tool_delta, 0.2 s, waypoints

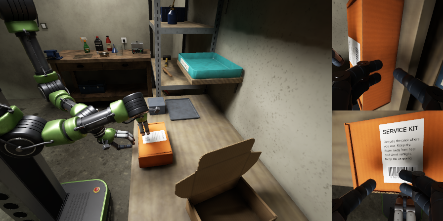R -96 479 577, 9 97 23, 20 21 -96, 35, tips 0 -26 145, 12 26 147, -12 26 147. L -169 552 542, 83 53 15, -52 85 -9, 17, tips 0 17 146, 12 -16 146, -12 -17 147. Base. Camera 599, 1 55 84, 100 -1 0

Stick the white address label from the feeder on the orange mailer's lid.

R500505493500501500501t500498501i500501500m500501500 L496498496500500500501t500500500i500500501m500499500 B500500500
